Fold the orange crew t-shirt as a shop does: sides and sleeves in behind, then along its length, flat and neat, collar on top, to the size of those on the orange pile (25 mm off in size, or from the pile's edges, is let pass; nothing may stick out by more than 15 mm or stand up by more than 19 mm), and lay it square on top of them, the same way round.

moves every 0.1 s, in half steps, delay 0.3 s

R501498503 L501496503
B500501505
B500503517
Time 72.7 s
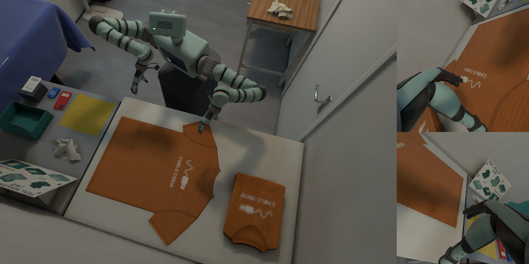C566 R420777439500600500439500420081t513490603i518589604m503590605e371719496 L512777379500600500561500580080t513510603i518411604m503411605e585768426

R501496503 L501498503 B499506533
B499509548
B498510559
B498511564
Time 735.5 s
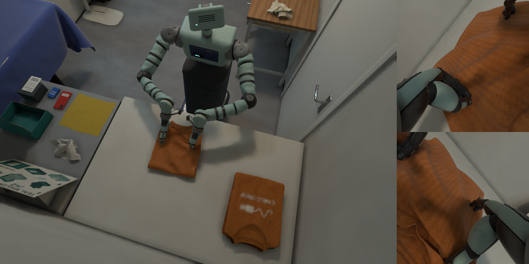C566 R453827389497600492474492404081t513469589i518610590m503610591e417798475 L495827372500600500532500595000t512465603i517457604m504455604e573778420

hold
L501502503i500499500
R501500503
hold
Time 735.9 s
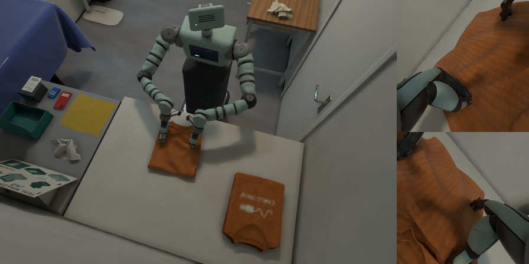C566 R453827387498600493474493404081t513469589i518610590m503610591e418797474 L495827372500600500532500595000t512465604i517457605m504455604e573778420

hold
R500494500
R500482500
R501470503502502501500
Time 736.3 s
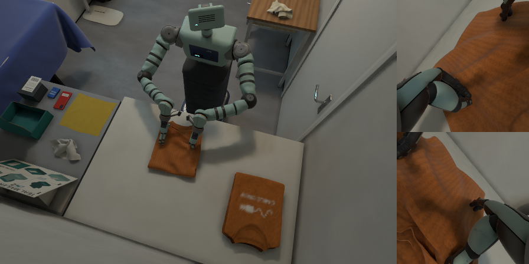C566 R453828387498600493474492404081t513469589i518610590m503610591e418797474 L495827372500600500532500595000t512465604i517456604m504455604e573778420

R501464503
R502466501
R501478503
hold
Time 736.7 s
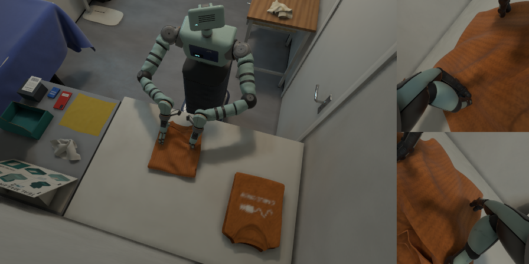C566 R453825387498600493473493404081t513469589i518610590m503610591e418796473 L495827372500600500532500595000t512465604i517456604m504455604e573778420

hold
hold
R501496505t500505505i500494505m501494505
R502494508t500510509i500489509m501489509
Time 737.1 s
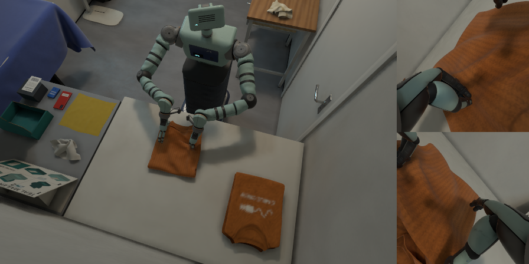C566 R453820387498600493473493404081t513469589i518610590m503610591e418794473 L495827372500600500532500595000t512465604i517456604m504455604e573778420

R503494511498500499500t500511509i500488509m500488509
R504494514t500509506i500487508m500487508
R502494513i500487508m500487507
R503494511499500502500t500504501i500489506m500487504
R503494511t500505502i500489504m500488502
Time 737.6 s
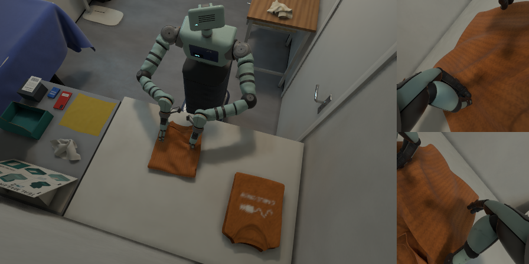C566 R453820389498600493473493404081t512477596i518601597m504601599e417795473 L495827372500600500532500595000t512465604i517456604m504455604e573778420

R503494511t500506504i500489502m500489501
R503494511t500507504i500490501m500487501
R503494511t500506503i500489500m500488500
R505494512t500509503i500489500m500488500
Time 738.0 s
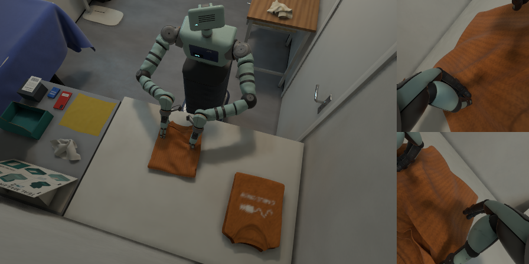C566 R454819391497600492473492404081t513483599i518589604m504588605e416795474 L495827372500600500532500595000t512465604i517456604m504455604e573778420

R505494512t500512502i500490500m500488500
R503494511t500511501i500489500m500488500
R503494511t500510500i500489500m500487500
R503494511498500499500t500508499i500488499m500487499
